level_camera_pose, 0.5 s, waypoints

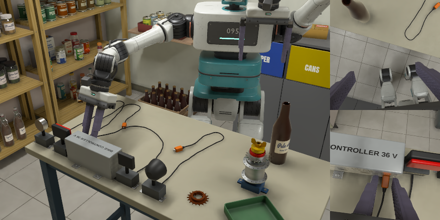R -265 681 1036, -24 91 -35, -83 0 56, 29. L 321 444 1156, 0 100 0, -99 0 16, 128. Base. Camera 735, -1 49 87, 100 1 0
R434670509476591465417500556029 L580611539500600500401500516128 B500500500

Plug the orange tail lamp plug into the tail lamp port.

R445665526485591461407500538029
